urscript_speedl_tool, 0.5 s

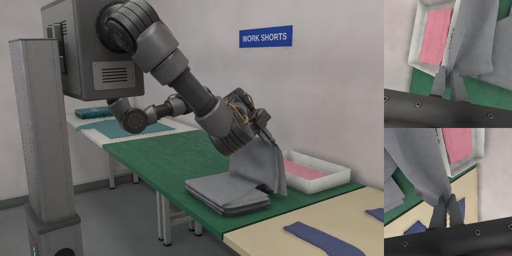R 282 341 1288, 62 77 13, 68 -62 40, 7. L 177 340 1476, 66 75 5, -68 62 -40, 10. Base. Camera 566, -1 21 98, 100 3 0

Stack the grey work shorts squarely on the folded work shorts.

speedl(in_tool([-0.007, -0.072, -0.033, -0.05, 0.00, 0.02]), a=5) # right
rq_move(245) # right
speedl(in_tool([0.009, 0.075, -0.033, 0.04, 0.01, 0.01]), a=5) # left
rq_move(241) # left
set_base([0.000, 0.000, 0.000])
